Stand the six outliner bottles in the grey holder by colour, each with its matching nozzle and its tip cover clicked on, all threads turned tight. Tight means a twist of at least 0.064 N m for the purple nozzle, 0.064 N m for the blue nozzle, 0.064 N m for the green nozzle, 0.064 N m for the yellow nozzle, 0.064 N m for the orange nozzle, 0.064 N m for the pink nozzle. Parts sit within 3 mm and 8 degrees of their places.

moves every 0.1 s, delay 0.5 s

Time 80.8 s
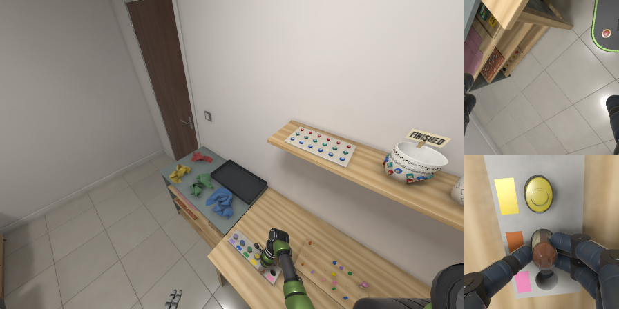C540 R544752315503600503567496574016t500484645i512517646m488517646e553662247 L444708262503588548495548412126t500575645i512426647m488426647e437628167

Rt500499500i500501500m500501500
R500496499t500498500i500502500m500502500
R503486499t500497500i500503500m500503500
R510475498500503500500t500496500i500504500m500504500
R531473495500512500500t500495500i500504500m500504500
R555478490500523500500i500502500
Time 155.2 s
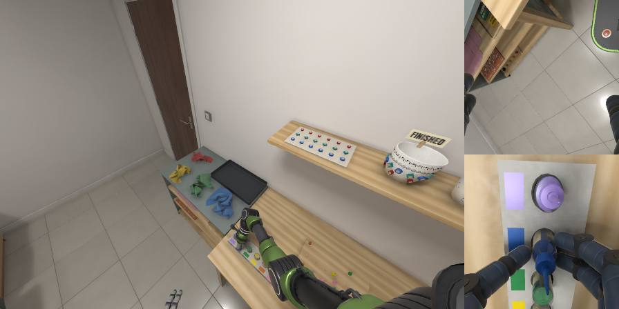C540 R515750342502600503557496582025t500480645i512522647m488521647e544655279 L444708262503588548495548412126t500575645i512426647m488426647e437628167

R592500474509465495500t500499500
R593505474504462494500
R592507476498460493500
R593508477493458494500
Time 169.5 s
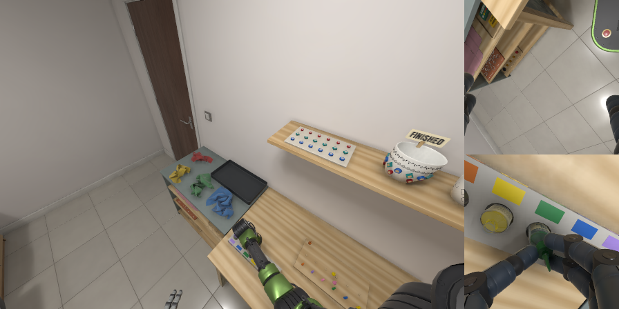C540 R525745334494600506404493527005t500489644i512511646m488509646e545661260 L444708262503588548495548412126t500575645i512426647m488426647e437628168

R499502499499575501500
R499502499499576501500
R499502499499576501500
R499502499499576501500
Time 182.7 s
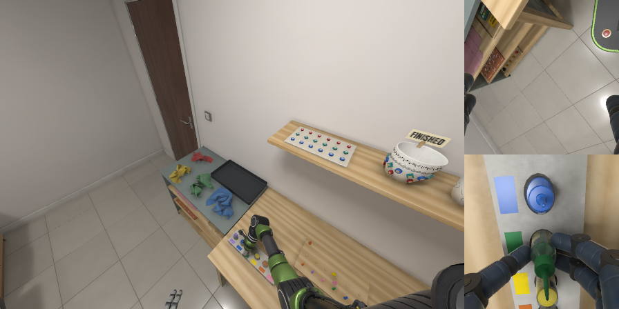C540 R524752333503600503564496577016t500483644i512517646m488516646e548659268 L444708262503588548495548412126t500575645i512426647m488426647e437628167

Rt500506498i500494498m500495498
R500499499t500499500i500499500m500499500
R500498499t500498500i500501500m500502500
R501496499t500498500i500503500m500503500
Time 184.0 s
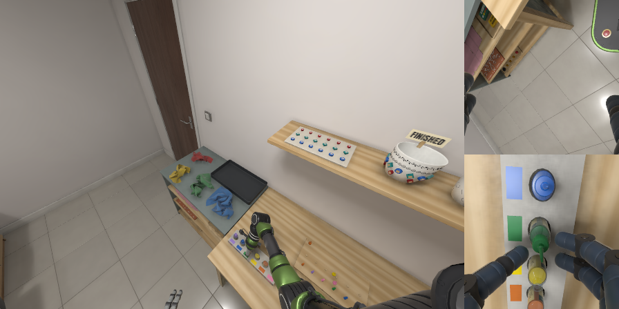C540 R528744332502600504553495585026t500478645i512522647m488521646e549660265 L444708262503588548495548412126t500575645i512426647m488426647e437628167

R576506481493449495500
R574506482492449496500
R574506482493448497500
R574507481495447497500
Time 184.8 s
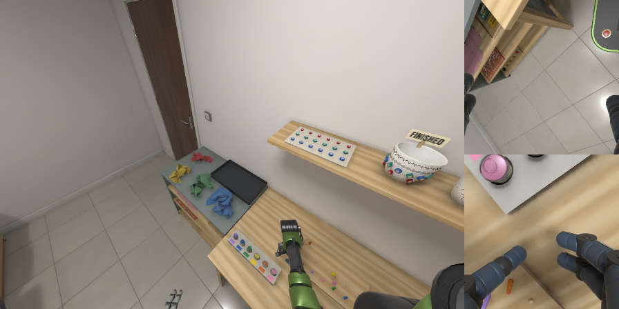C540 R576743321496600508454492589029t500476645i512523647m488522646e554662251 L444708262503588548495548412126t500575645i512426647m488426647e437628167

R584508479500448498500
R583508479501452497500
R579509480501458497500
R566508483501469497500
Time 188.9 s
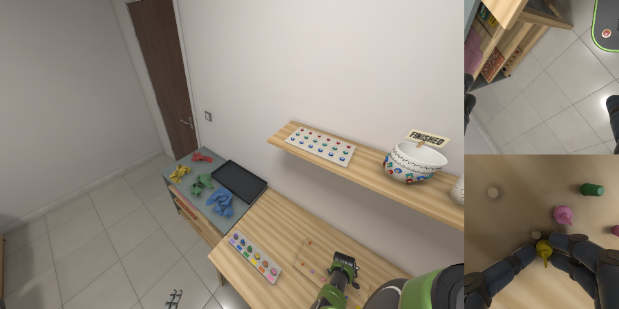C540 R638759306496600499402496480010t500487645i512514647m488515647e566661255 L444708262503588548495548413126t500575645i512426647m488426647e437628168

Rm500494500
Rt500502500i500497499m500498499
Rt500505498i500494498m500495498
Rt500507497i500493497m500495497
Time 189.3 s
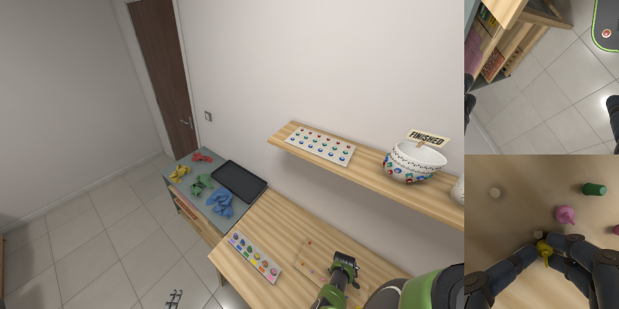C540 R638759306496600499402496480008t500487645i512513647m488511647e566661255 L444708262503588548495548413126t500575645i512426647m488426647e437628168

Rt500506498i500494498
Rm500495498
R497504499
R497499499
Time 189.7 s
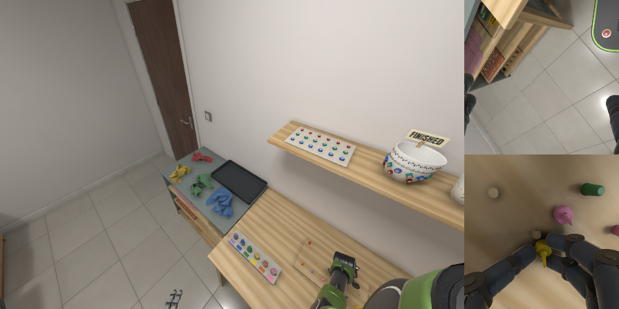C540 R638759306496600500402496480007t500487645i512512647m488509647e566661255 L444708262503588548495548413126t500575645i512426647m488426647e437628168

R495492499
R485484501500497501500
R472478505500493501500
R452477509500487501500
R434479512500481501500
R422483513499476501500
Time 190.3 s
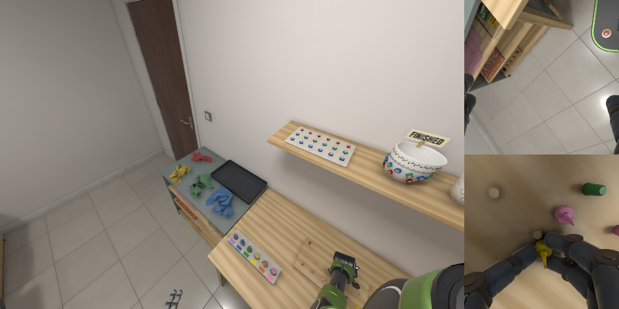C540 R638759306496600499402496480005t500487644i512511646m488508646e565661254 L444708262503588548495548413126t500575645i512426647m488426647e437628168

R417486514499473501500
R415488515500470501500
R414489515500467501500
R414490515500465501500
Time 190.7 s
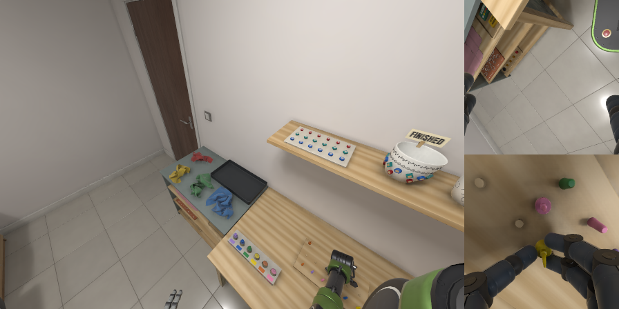C540 R630754307495600499403495474005t500487645i512511647m488508646e558662249 L444708262503588548495548412126t500575645i512426647m488426647e436628167

R414490515500463501500
R413490516501463502500
R413490515501462502500
R413490515500462502500
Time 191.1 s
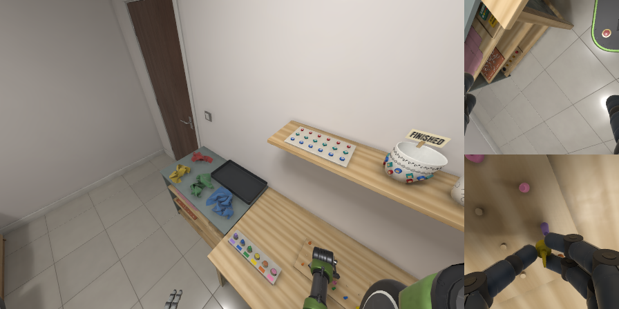C540 R606749312496600496414495449005t500487645i512511647m488508646e549662237 L444708262503588548495548412126t500575645i512426647m488426647e437628168

R414491515500462501500
R417492515500465501500
R423493514500469502500
R437496512500475502500
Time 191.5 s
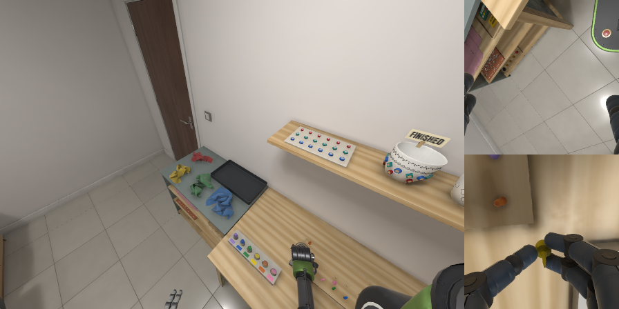C540 R576745317498600495444494418005t500487645i512511647m488508646e549661226 L444708262503588548495548412126t500575645i512426647m488426647e437628168

R453499508500482502500
R471500506500489502500t500506498m500497499
hold
R494500501
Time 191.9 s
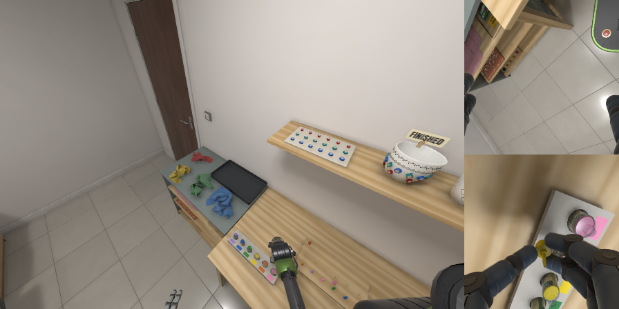C540 R553743322500600494476494403005t500487645i512511647m488508646e554661226 L444708262503588548495548412126t500575645i512426647m488426647e437628168

hold
hold
hold
R500502501501500499500
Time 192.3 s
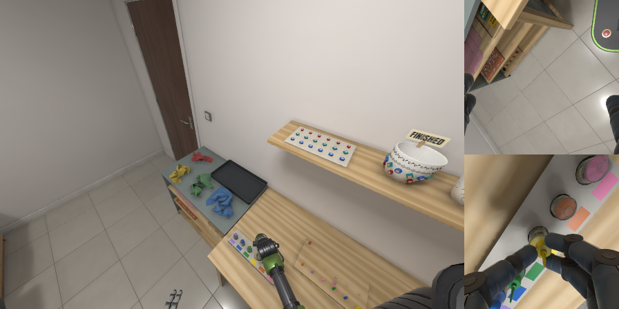C540 R535742325501600494500494400005t500488645i512511647m488508646e556662231 L444708262503588548495548412126t500575645i512426647m488426647e437628168

R500504502
R500504502
R499504502
R500503501500500499500
R500504500
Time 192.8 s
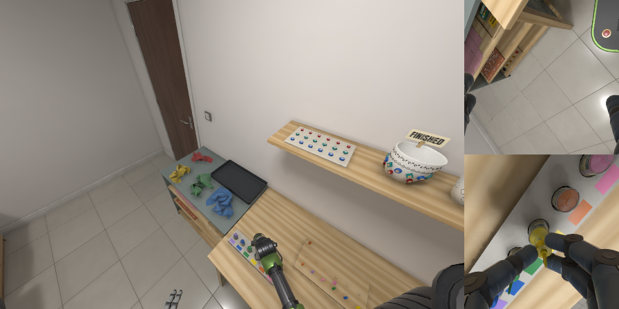C540 R534742325500600494501494400005t500488644i512512647m488508646e556662231 L444708262503588548495548412126t500575645i512426647m488426647e437628168

R500504500
R500504500
hold
hold
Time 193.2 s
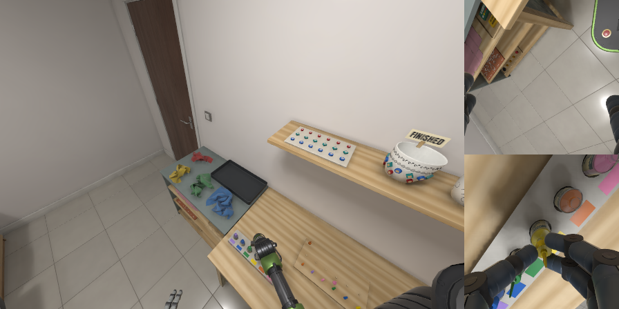C540 R534743325501600495501495400005t500488644i512512647m488508646e556662231 L444708262503588548495548412126t500575645i512426647m488426647e437628168

hold
hold
R500501500t500508497i500492497m500494498
R500503500500502500500t500509496i500491496
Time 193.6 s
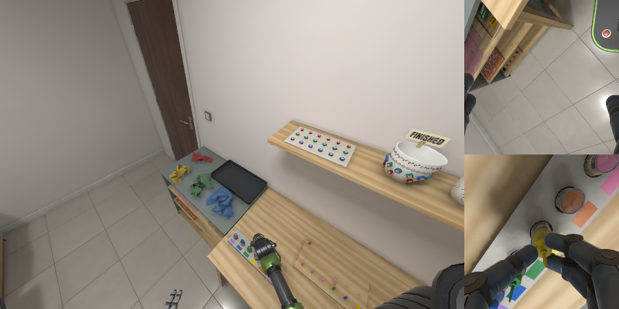C540 R534744326502600494501494400005t500488644i512512647m488508646e556662232 L444708262503588548495548412126t500575645i512426647m488426647e437628168

R500503500500516500500m500493497
R500503499500532500500
R501503499500550500500
R502503500500563500500
R502502501501571499500
R503502500501574499500
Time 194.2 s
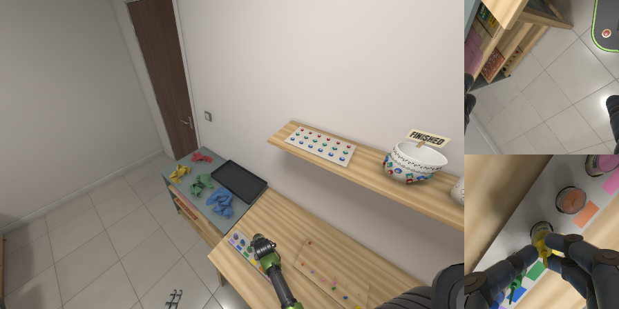C540 R534745326501600494499494400004t500489644i512511646m488508647e556662233 L444708262503588548495548412126t500575645i512426647m488426647e437628168

R502502500500575499500
R502502499500575499500
R502502499499575499500
R502502498499575499500
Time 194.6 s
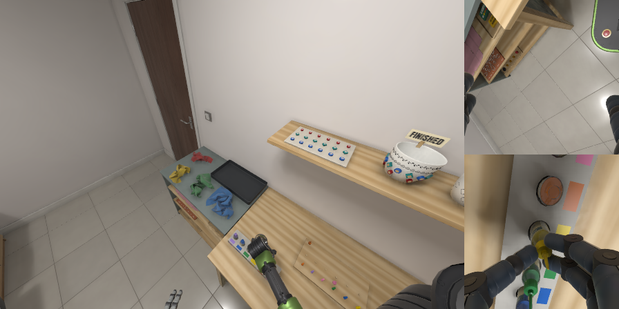C540 R534745326497600494450493414004t500488644i512511646m488507646e556662236 L444708262503588548495548412126t500575645i512426647m488426647e437628168

R502502498499575499500
R501502498498575499500
R501502498498575499500
R500502498498575500500
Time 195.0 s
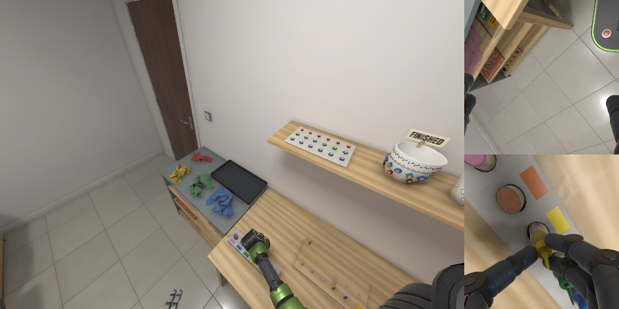C540 R534745326493600499401493486004t500488644i512511646m488507646e551662248 L444708262503588548495548413126t500575645i512426647m488426647e437628168

R500502498498575500500
R500502498499575500500m500495498
R500502498499576501500
R499502499499576501500
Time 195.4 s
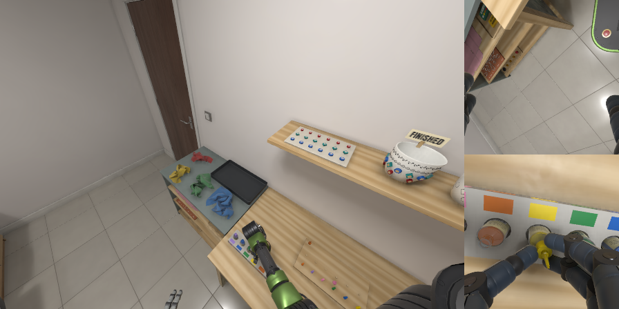C540 R535745325494600503416493554004t500488644i512511646m488507646e549662254 L444708262503588548495548412126t500575645i512426647m488426647e437628168

R499502499499576501500
R498502499499575501500
R498502500499575501500
R498502500499575502500
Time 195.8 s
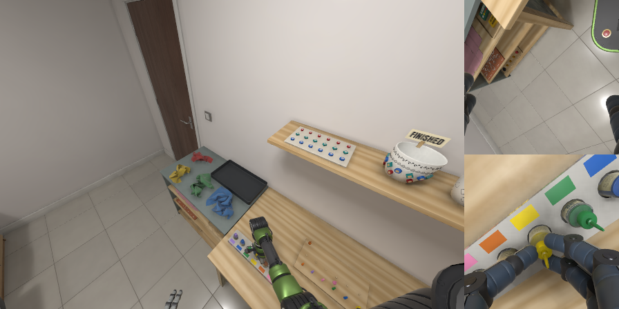C540 R534745325498600507482493598004t500488644i512511646m488507646e549661259 L444708262503588548495548412126t500575645i512426647m488426647e437628168

R499502500500576502500
R499502500500576502500
R499502500500576501500
R499502501501575501500
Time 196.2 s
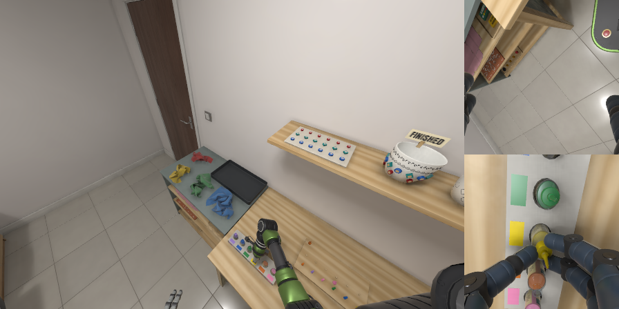C540 R534745325503600506559493580004t500488644i512511646m488507646e551662255 L444708262503588548495548412126t500575645i512426647m488426647e437628168

R499502501501574501500
R500502501501573501500
R500502501502567501500
R499502502502559501500
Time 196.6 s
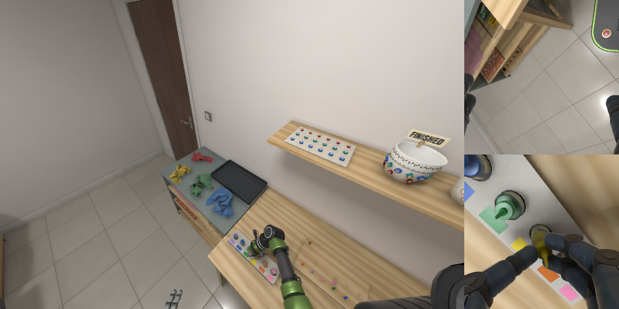C540 R534746325506600502599494512004t500488644i512511646m488507646e553662246 L444708262503588548495548412126t500575645i512426647m488426647e437628168

R499502502502541501500
R499501501502524501500
hold
hold
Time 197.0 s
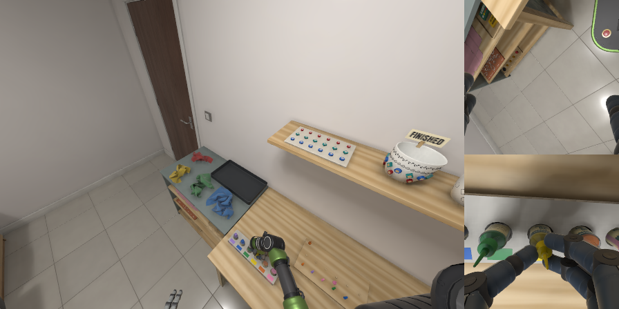C540 R534746325506600496578493437004t500488644i512511646m488507646e554662236 L444708262503588548495548412126t500575645i512426647m488426647e437628168

R500502500
hold
Rt500507498i500492497m500496499
Rt500503499i500497499m500498500
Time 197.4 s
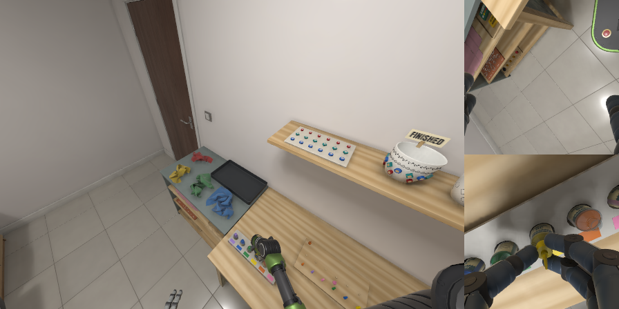C540 R534746326503600496543495410004t500488644i512511646m488507646e555662232 L444708262503588548495548412126t500575645i512426647m488426647e437628168

R500501499t500499500i500501500m500501500
R500500499t500498500i500502500m500502500
R500500499499498500500t500497500i500503500m500503500
R500500500498486499500t500496500i500504500m500504500
R499500500496470499500m500504500
R499500499497452499500t500499500m500504500
R498499498498438499500t500499501i500502500m500505500
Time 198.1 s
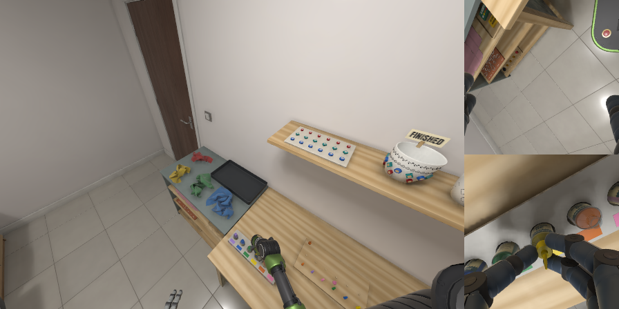C540 R534746326503600496542495409006t500488644i512512646m488508647e555662232 L444708262503588548495548412126t500575645i512426647m488426647e437628168

R499499499499430500500t500498501m500505500
R499499499500426501500
R500499499500425502500
R500499499500425501500
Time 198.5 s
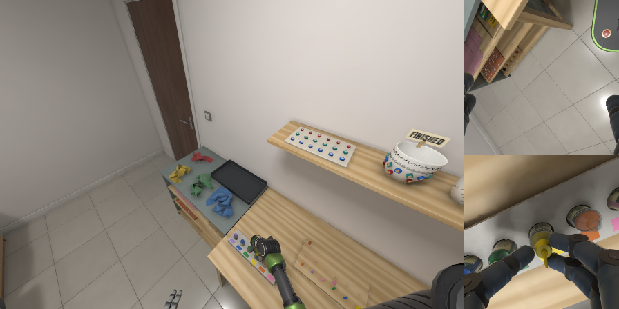C540 R534746325505600494552493415013t500484644i512516646m488512646e555662233 L444708262503588548495548412126t500575645i512426647m488426647e437628168

R501499499499426501500t500499500
R502499498499426500500
R502499498498426500500
R503499499499425500500
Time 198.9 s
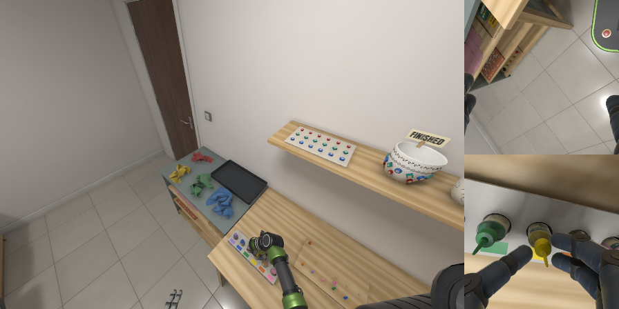C540 R534746324510599497595490469019t500482645i512518646m488517646e553662239 L444708262503588548495548412126t500575645i512426647m488426647e437628168

R503499500499425500500
R503500500499425499500
R503500500499426499500
R502499500499426499500
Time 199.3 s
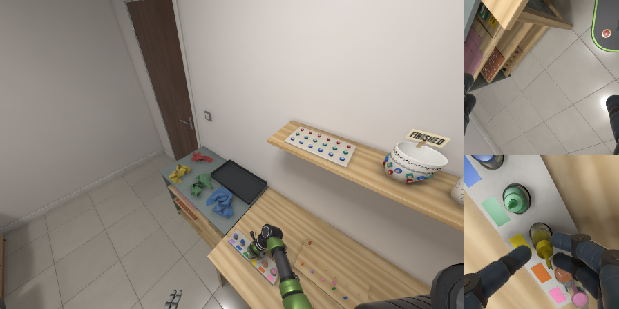C540 R534746324508600505587490547020t500481645i512518646m488518646e552662248 L444708262503588548495548412126t500575645i512426647m488426647e437628167

R502499500499426499500
R502499501499426499500
R501499501499426499500
R501500501500425499500
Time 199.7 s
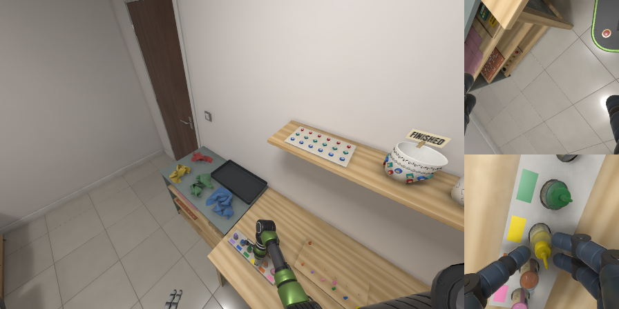C540 R535746324502599510525490596020t500481645i512518646m488518646e551662255 L444708262503588548495548412126t500575645i512426647m488426647e437628167

R500500501500425499500
R500499502500425499500
R500499501500425499500
R499499502501426499500
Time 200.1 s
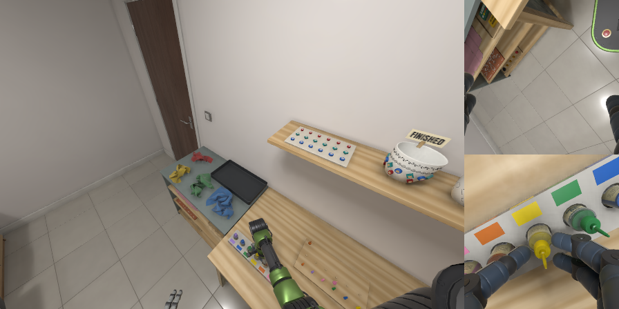C540 R535745325494599508439490579020t500481645i512518646m488518646e550662255 L444708262503588548495548412126t500575645i512426647m488426647e437628167

R499499501501426499500
R498499501501426499500
R498499500501425500500
R498500500501426500500
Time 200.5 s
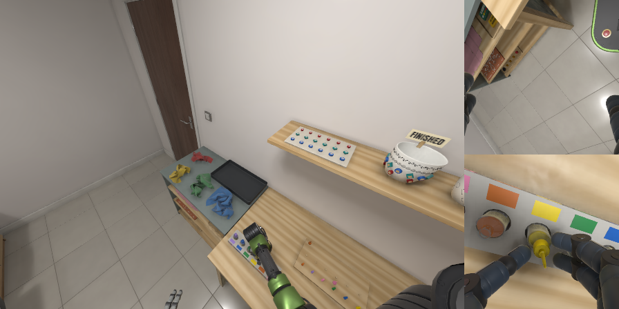C540 R535745326490600501401490510020t500481645i512518646m488518646e551662249 L444708262503588548495548412126t500575645i512426647m488426647e437628167

R498500500502432501500
R498499501502441501500
R499499502502459501500
R500499501502477500500
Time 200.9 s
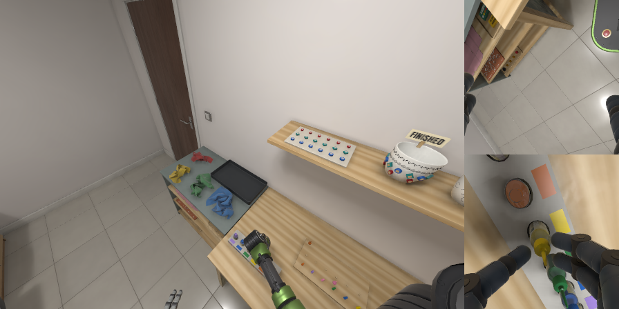C540 R534745326493600494419490443020t500481645i512518646m488518646e553662242 L444708262503588548495548412126t500575645i512426647m488426647e437628168

hold
hold
hold
R500500500
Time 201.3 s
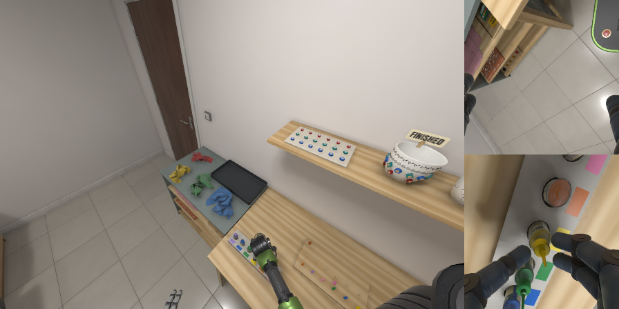C540 R534745326499599490481490402020t500481645i512518646m488518646e555662236 L444708262503588548495548412126t500575645i512426647m488426647e437628168

Rt500502500i500497500m500497500
Rt500504500i500496500m500496500
R500501500i500496500m500496500
R500502500t500504500i500496500m500495500
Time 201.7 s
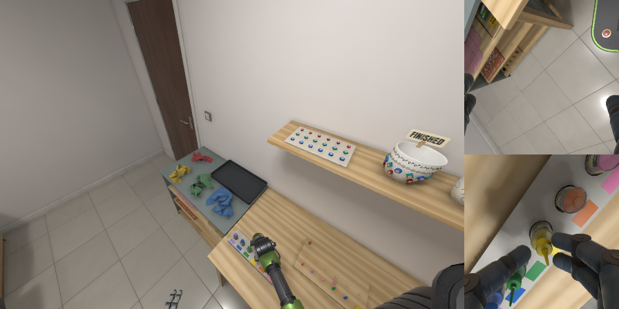C540 R534745326501600491501491400020t500481645i512518646m488518646e555662234 L444708262503588548495548412126t500575645i512426647m488426647e437628168

R500502500t500504500i500496500m500495500
R500502500t500504500i500501500m500495500
R500502500500501500500t500499500i500501500m500495500
R500502500500514501500m500495500
R501501500500530501500m500495500
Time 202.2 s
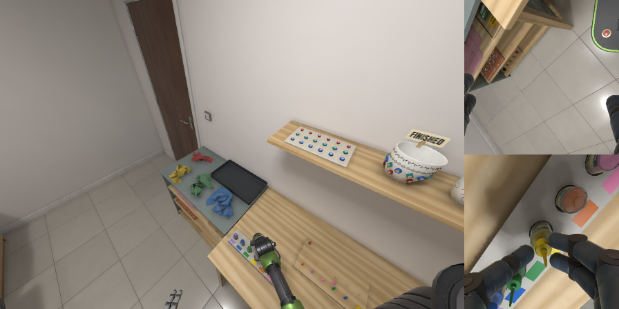C540 R534745326501600492501492400013t500484645i512515646m488514646e555662234 L444708262503588548495548412126t500575645i512426647m488426647e437628168

R502501500500548500500t500503499i500498499m500499499
R503500500500560500500t500509497i500493498m500496498
R503500501500568499500t500515494i500489496m500492495
R503500501500572499500t500515493i500488495m500491495
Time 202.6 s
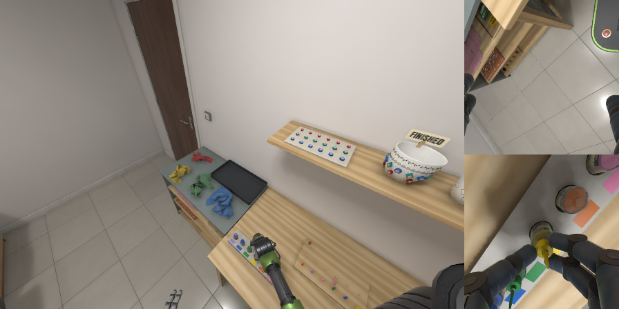C540 R534746326500600491498491400009t500486645i512515647m488508647e555662234 L444708262503588548495548412126t500575645i512426647m488426647e437628168

R503500500500574499500i500488495m500494497
R503499499500574499500i500486495m500499500
R502499498500574499500t500512495i500485494
R502499497500573499500
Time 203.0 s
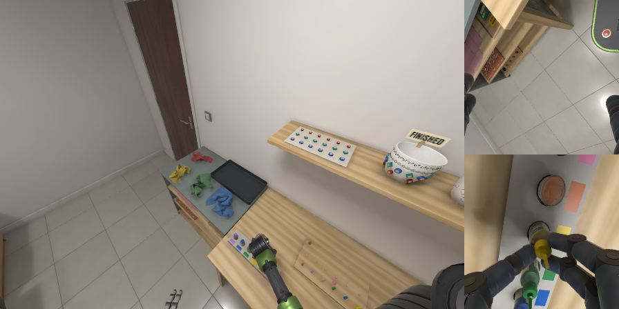C540 R534746326495600492452490413005t500487645i512513646m488505645e555662237 L444708262503588548495548412126t500575645i512426647m488426647e437628168

R501500497499573499500
R501500497499573499500
R500500497499573500500
R500500497499573500500i500484493
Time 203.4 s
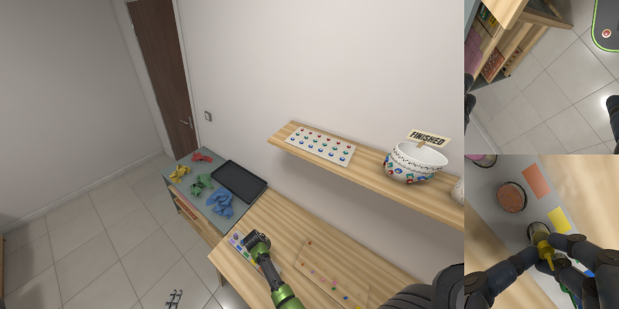C540 R535746325490600499402490483000t500491643i512514647m488500643e552662246 L444708262503588548495548412126t500575645i512426647m488426647e437628167

R499500498499573500500
R499500499499573500500
R498500499499574501500m500501501
R498500499500574501500
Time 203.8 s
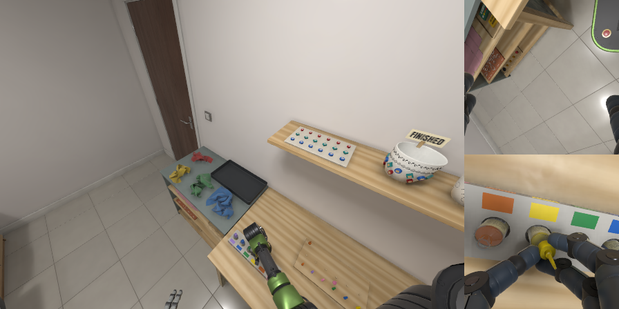C540 R535747325493600506420491559000t500491643i512514647m488500643e550662254 L444708262503588548495548412126t500575645i512426647m488426647e437628168

R497500500500574501500
R497500500500574501500
R497500501500574501500
R497500501500574502500i500483492m500502501
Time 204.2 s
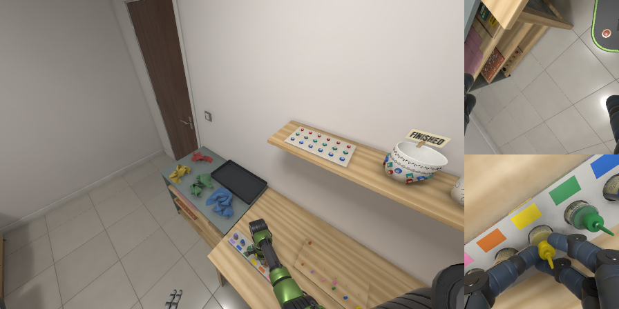C540 R535747324500600509486491599000t500491643i512514646m488499643e550662257 L444708262503588548495548412126t500575645i512426647m488426647e437628168

R497500502500574502500
R497500502500573501500i500484493
R498500501500567501500
R499500501500559501500i500487494m500497499
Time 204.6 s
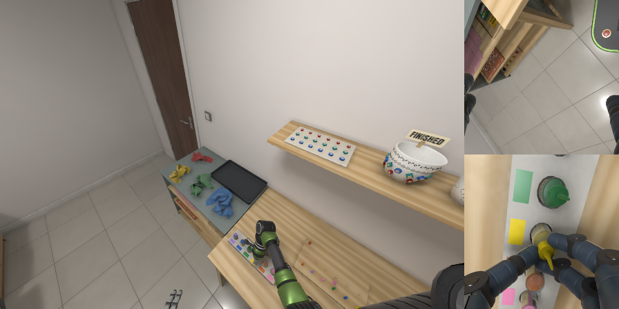C540 R534747324506600508553490584000t500491643i512514646m488500643e551662254 L444708262503588548495548412126t500575645i512426647m488426647e437628168

R499500501501541501500
R499500501501524501500
hold
hold
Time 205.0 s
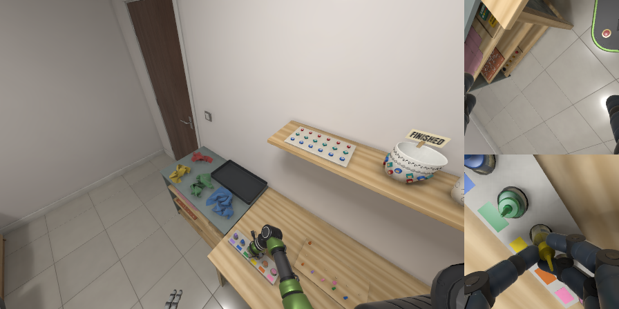C540 R533747325510600502597490521000t500491644i512513646m488503644e553662247 L444708262503588548495548412126t500575645i512426647m488426647e437628168

hold
hold
hold
hold
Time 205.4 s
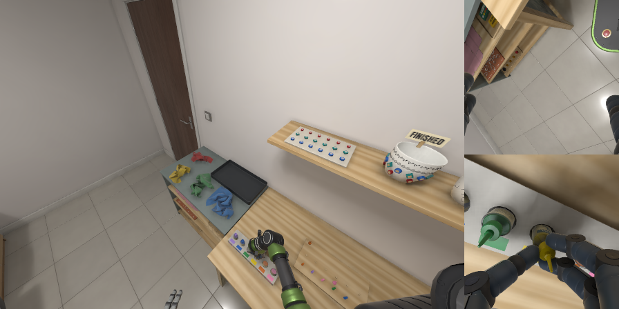C540 R533747325508600498597491476000t500491643i512512645m488504645e553662241 L444708262503588548495548412126t500575645i512426647m488426647e437628168

R501500499
R501500498
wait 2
Rt500508497i500489496
R500499499t500503499i500496499m500499500
R500498499t500499500i500501500m500501500
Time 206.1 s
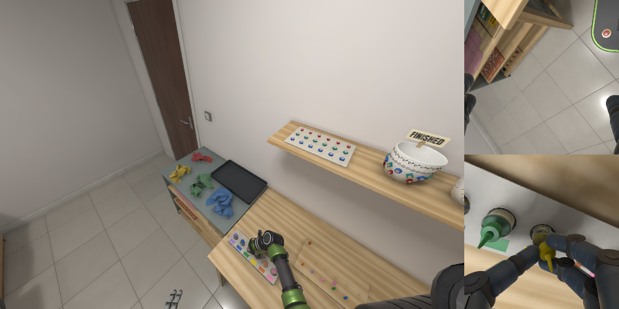C540 R533747325508600498597491476000t500491643i512513645m488503645e553662240 L444708262503588548495548412126t500575645i512426647m488426647e437628168

Rt500498500i500502500m500502500
R500498499t500497500i500503500m500504500
R500498499500497500500t500496500i500503499m500505500
R502500500499480501500t500488501i500511500m500519501
R503503500499461502500t500488501i500514500m500524501
R503506500499446502500t500490501i500510500
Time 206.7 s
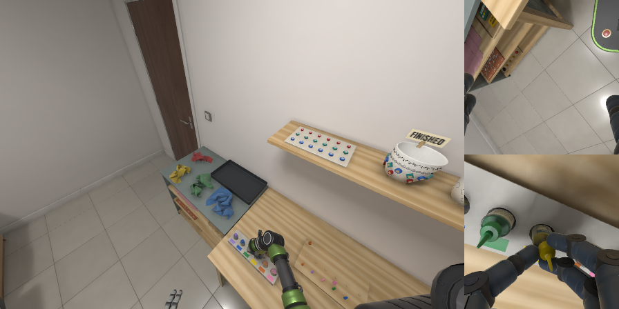C540 R533747325508600498597492476003t500489644i512514646m488504645e553662240 L444708262503588548495548412126t500575645i512426647m488426647e437628167

R502508499499441503500i500501500m500508500
R501511499499451503500m500500501
R500512499499467503500
R500510499499482502500t500499500
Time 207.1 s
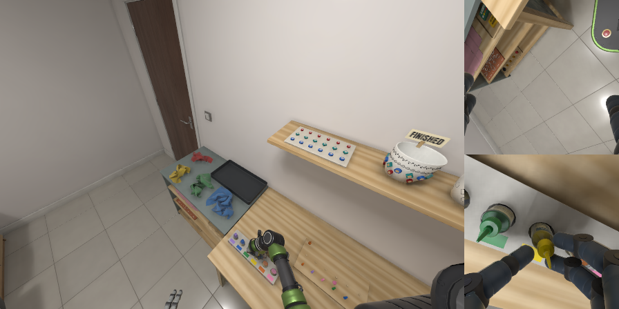C540 R533746325508600499599492485020t500481645i512522646m488514645e553662241 L444708262503588548495548412126t500575645i512426647m488426647e437628168

R500506499m500499500
hold
hold
hold
